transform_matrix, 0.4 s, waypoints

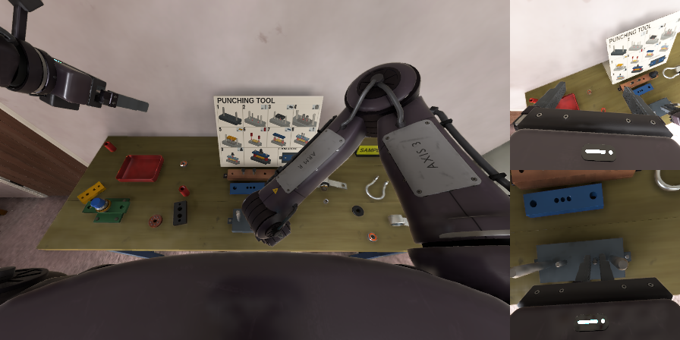R 311 -41 50, 39 0 -92, -1 -100 0, 16. L 465 300 425, 64 -21 -74, -43 -89 -13, 110. Base. Head 0 57. Camera 124 2 652, 54 0 -84, 0 -100 0
right matrix: 0.919 -0.006 0.393 0.311 -0.006 -1.000 -0.001 -0.041 0.393 -0.001 -0.919 0.050; gripper: 0.016
left matrix: 0.632 -0.432 0.643 0.465 -0.400 -0.893 -0.207 0.300 0.664 -0.127 -0.737 0.425; gripper: 0.110
base: 0.000 0.000 0.000
head: 0.000 0.995

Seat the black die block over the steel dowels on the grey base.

right matrix: 0.918 0.001 0.396 0.310 0.001 -1.000 0.000 -0.041 0.396 0.001 -0.918 0.069
left matrix: 0.671 -0.384 0.635 0.467 -0.337 -0.920 -0.200 0.308 0.661 -0.079 -0.746 0.407; gripper: 0.070
head: 0.002 0.992
